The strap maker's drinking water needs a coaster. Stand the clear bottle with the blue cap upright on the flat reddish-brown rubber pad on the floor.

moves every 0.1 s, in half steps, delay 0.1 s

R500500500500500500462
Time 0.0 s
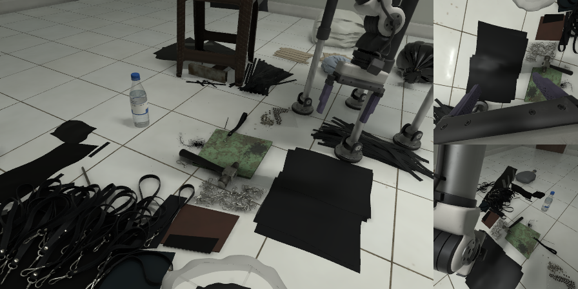C537 R584593408483597482402483502110e537468433

R493500504499502498500
R482498510497506497500e471506534
R464496520496510493500e443516579
R447494532493516490500e425526627
R434492538490520488500e428532662
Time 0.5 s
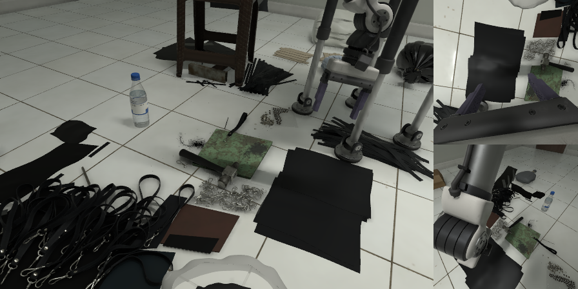C537 R577592412486597480401488511078e526472448

R431490541493520490500e448534678
R429490542494522494500e475534684
R425490543494524496500e502532682
R420490547496526499500e523526671
R413490549498526501500e530514646
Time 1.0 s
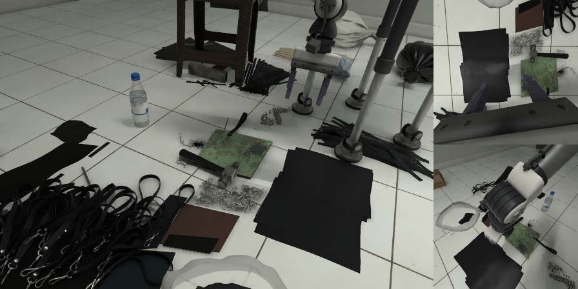C537 R557590424486596477405494532072e522480496

R406490553499528503500e518494610
R403488556501532502500e502478577
R401488559501532502500e494468559
R399488558501530504500e491466551
R401488559503530503500e493468544
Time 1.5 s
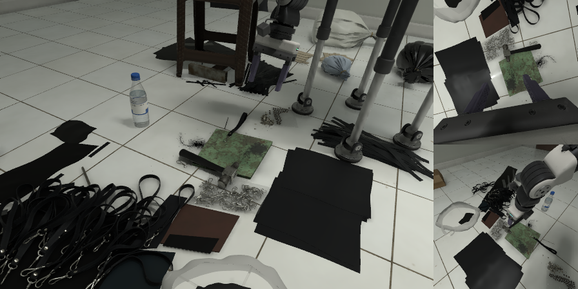C537 R531586439479596482418492556072e523474518

R403488558503532501500e494470542
R403488556501532502500e495470537
R403488556501530502500e496470533
R403488558500530500500e497470528
R401488559500530500500e496472527
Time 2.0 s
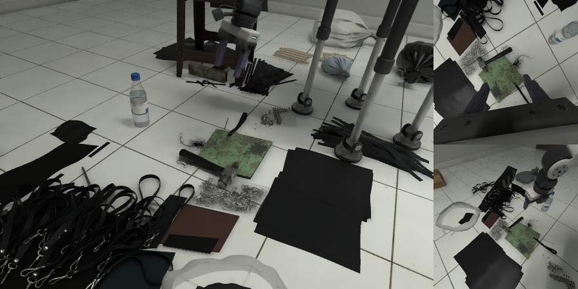C537 R504583455474596490438491578072e522466528

R403488556498530501500e507486529
R403488556497530503500e521500533
R404488556497530503500e516500524
R403488556497530505500
R403486556496530506500
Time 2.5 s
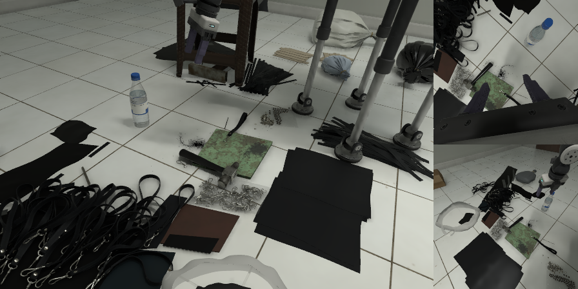C537 R478580471470595495462492592072e524463534

R403486556495528504500
R403486556495528504500
R403486556496530506500
R403488556494530506500
R408488553494526506500
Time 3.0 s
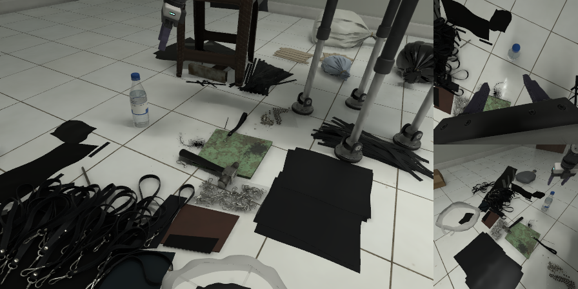C537 R452576486465594499489497599072e522461533

R418488547496524506500
R436490535497520503500
R457494524497512503500
R477498514499506503500
hold
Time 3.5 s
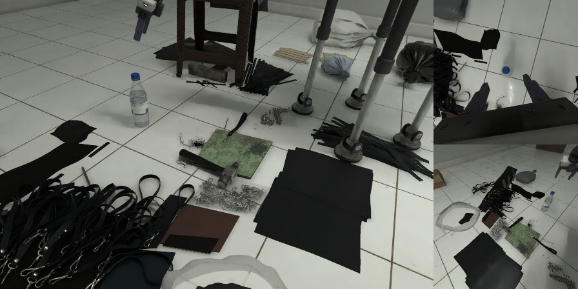C537 R437574495463593502504500600072e519462528

R499500503
hold
R500500500
R500502500
R500512500e502514499
R500528500e501530502
R502542499e501542502
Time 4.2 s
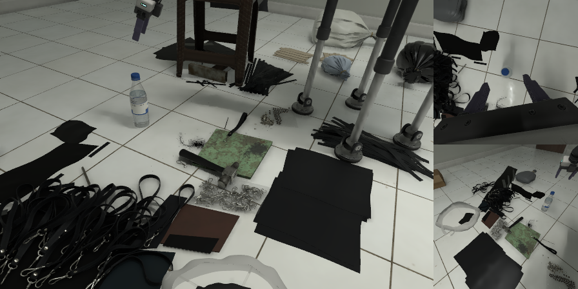C537 R436576496462593502505500600072e519465528

R500552500e501548496
R500552500e499550492
R499546498e501544496
R498540501e500540500
R500540500e500540500
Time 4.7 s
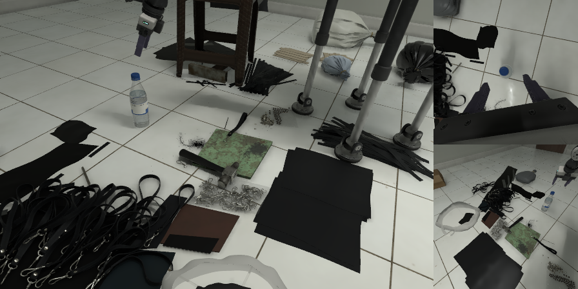C537 R436589495462593502505500600072e519477527

R500540500e501540502
R500540500e501542502
R500540500e501542502
R500538500e499538503
R500530500e499532509
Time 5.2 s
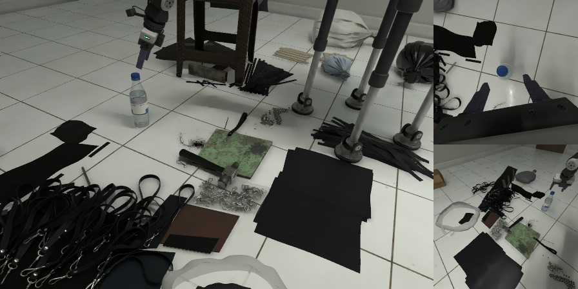C537 R436600495462593502505500600072e519489527

hold
hold
hold
hold
R500504500
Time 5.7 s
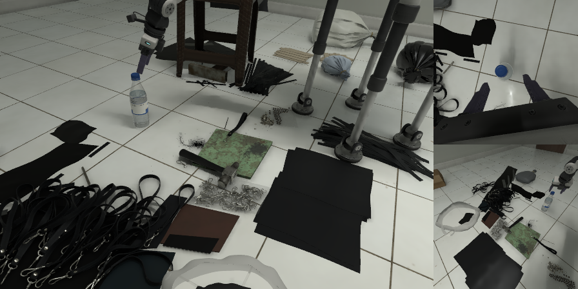C537 R436603495462593502505500600072e519491528

hold
R492504496
R485508492
R476522491
R470538493498498501500
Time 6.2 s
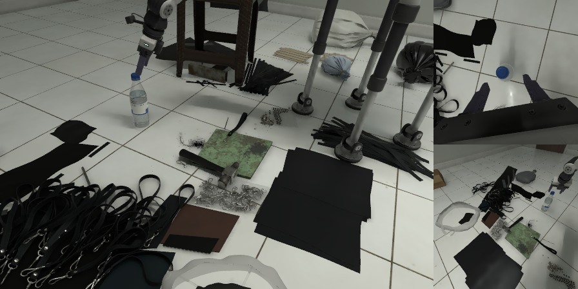C537 R434604494462593502505500600072e518493523

R473544494
R480538498500500500500
R487528500
R492518501
R496510501
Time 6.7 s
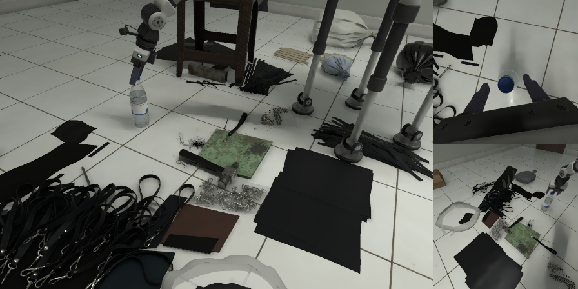C537 R429614494463593501504500600072e518501507

hold
hold
R500500500500500500460
R500500500500500500460
R500500500500500500460
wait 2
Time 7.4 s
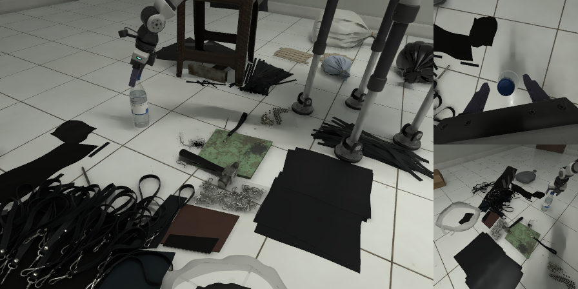C537 R428615494463593501504500600068e518502506

R500500500500500500460
R500500500500500500460
R500500500500500500467
hold
hold
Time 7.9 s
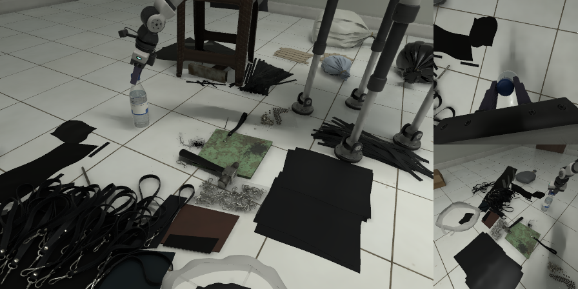C537 R428615494463593501504500600031e518502506

hold
R500496500
R500488500
R498472501
R499456498
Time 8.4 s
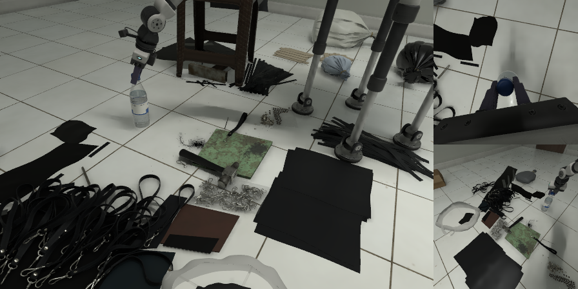C537 R429613494463593501504500600031e517499510

R503440495
R506430492e486446561
R506432487
R509444482
R509460482
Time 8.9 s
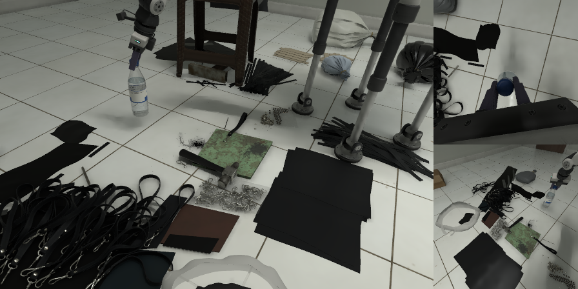C537 R430598491462593501504500600031e515487524

R506476487
R504488492
hold
R500496500
hold
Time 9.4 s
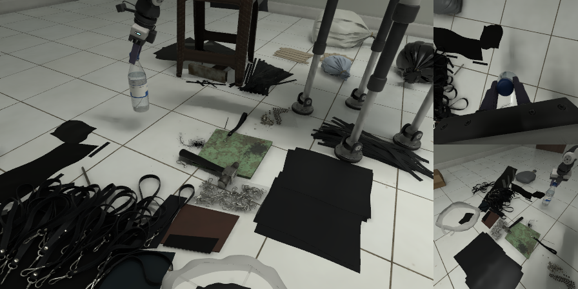C537 R431593489463593501504500600031e515485526

hold
R504498492500498500500
R509498482500496500500
R518498465500492500500
R527496447500488500500
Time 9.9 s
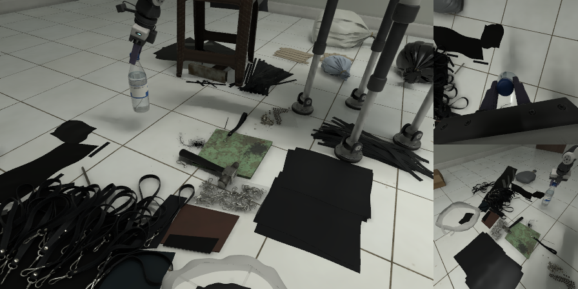C537 R432593487463593500502500600031e515485526

R538496429500482500500
R548496413500478500500e490494488
R552496406500478500500e488496483
R551496404500478500500e491500478
R553496403500476500500e490502474
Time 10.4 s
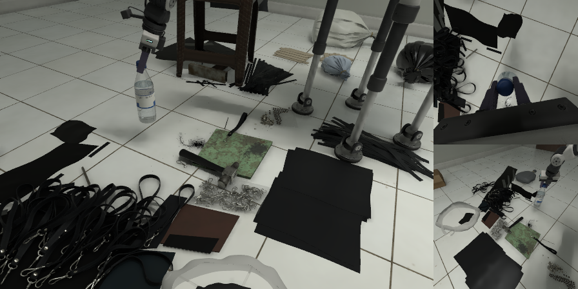C537 R444593465463593494484500599031e513485522

R553496403498476501500e488502470
R554496405498476501500e489506466
R553496403500478500500
R553496403500478500500
R553496403500476500500
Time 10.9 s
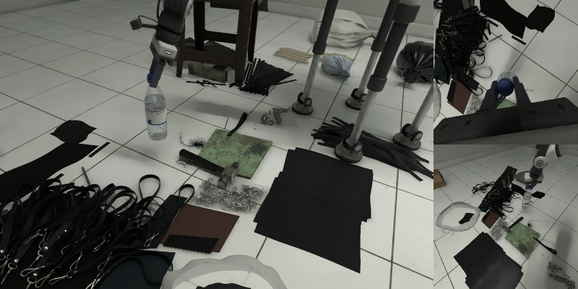C537 R458593438465593486463500593031e510487512

R554496405500476500500
R553496403500476500500
R552494406500476500500
R553494403498478501500
R554496405498478501500
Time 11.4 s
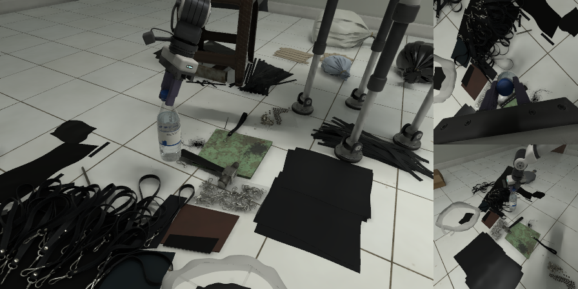C537 R474592409469593478442500581031e508488496

R554496405500476500500
R554496405500476500500
R554500405500478500500
R550512408500478500500
R548522413498480501500
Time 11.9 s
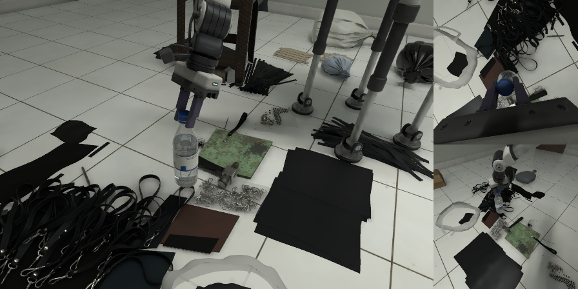C537 R486593386474593473427500568031e510491476

R541538430498488501500
R530552448
R517558469
R506556487
R499546498
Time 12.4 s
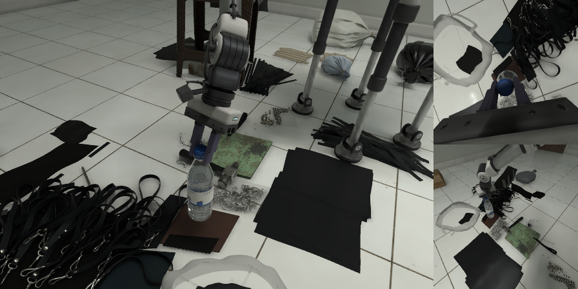C537 R495606371477593471422500563031e519499460

R500536500
R498524501
R499514503
hold
hold
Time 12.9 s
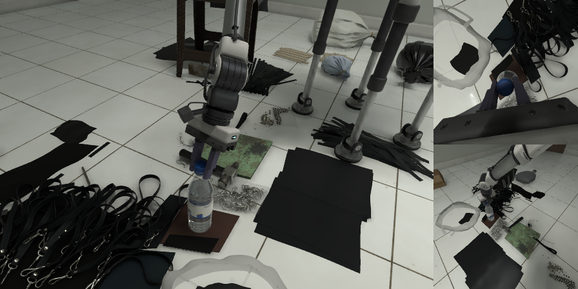C537 R494614371476593470422500563031e523502457

R500502500
R500498500
hold
hold
hold
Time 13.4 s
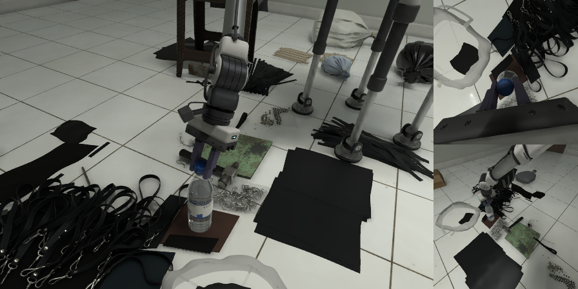C537 R495614371476593471422500563031e523502457

R500500500500500500540
R500500500500500500540
R500500500500500500540
R500500500500500500540
R500500500500500500531
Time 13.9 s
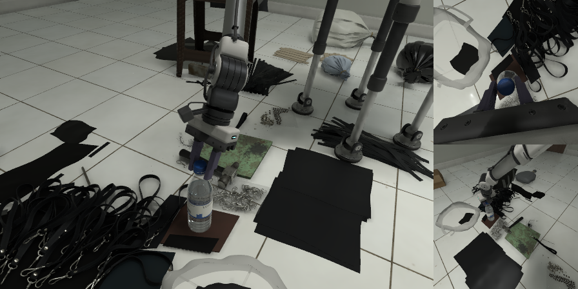C537 R494614371476593471422500563052e523502457

hold
hold
hold
R500498500
R503490503
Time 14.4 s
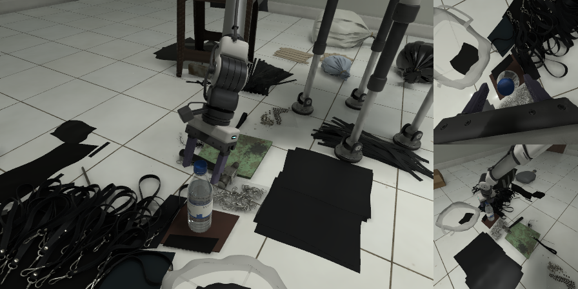C537 R495613371476593471422500563076e523502457

R507476508
R511450513
R514430517
R511418515
R511422513
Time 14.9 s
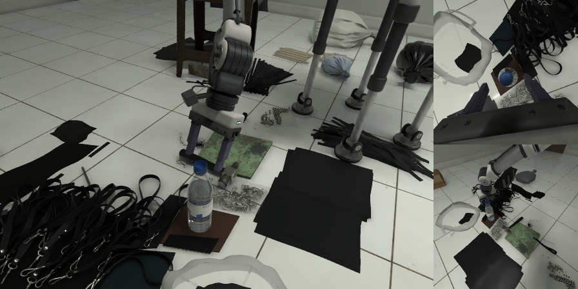C537 R497601374476592470422500563076e514496468

R507442510
R504466505
R503486501
R500496500
hold
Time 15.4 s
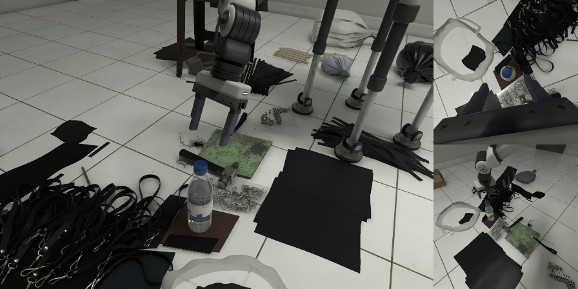C537 R498590376476593471422500563076e511492472

hold
hold
hold
hold
hold
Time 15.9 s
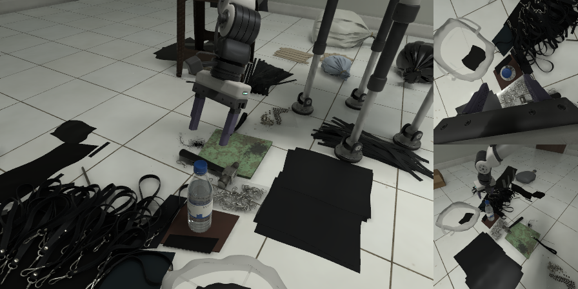C537 R498590376476593471422500563076e511492472

hold
hold
hold
hold
hold
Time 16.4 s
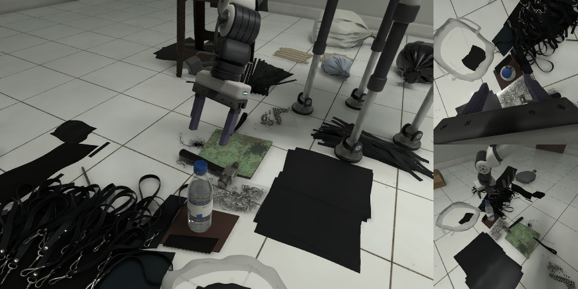C537 R498590376476593471422500563076e511492472

done
